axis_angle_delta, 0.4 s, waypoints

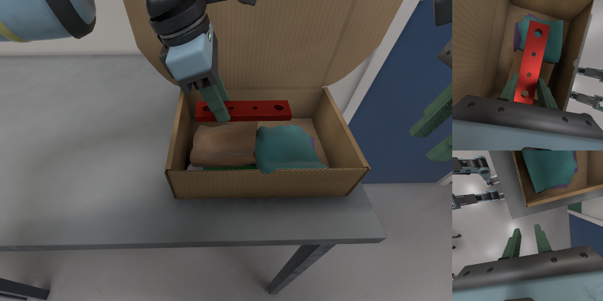R 401 -248 154, 0 8 -100, 100 -1 0, 28. L 511 7 119, 1 -34 -94, -100 -2 -1, 39. Base. Head 0 50. Camera 220 0 348, 64 0 -77, 0 -100 0

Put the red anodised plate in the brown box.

right position: 0.0 0.0 0.0
left position: 0.7 -3.2 -3.9; rotation: -0.92 -0.40 -0.02 0.2; gripper: 0.0
base: 0.0 0.0 0.0
